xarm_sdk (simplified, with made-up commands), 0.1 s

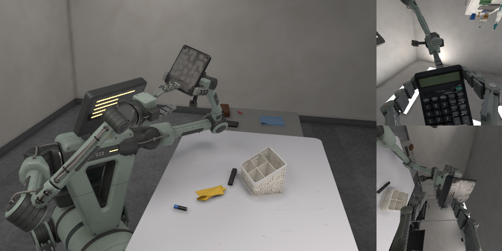R 387 138 420, -33 95 3, 23 5 97, 66. L 369 179 452, 51 -84 21, 85 44 -28, 103. Camera 1389 -509 789, -76 54 -36, 57 82 2
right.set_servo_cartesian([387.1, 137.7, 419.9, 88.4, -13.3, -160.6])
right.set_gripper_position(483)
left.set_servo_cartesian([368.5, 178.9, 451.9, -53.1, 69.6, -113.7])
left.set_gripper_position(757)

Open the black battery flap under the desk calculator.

right.set_servo_cartesian([386.1, 141.4, 423.4, 88.4, -13.3, -160.6])
left.set_servo_cartesian([368.5, 178.7, 451.9, -53.2, 69.7, -113.9])
left.set_gripper_position(688)
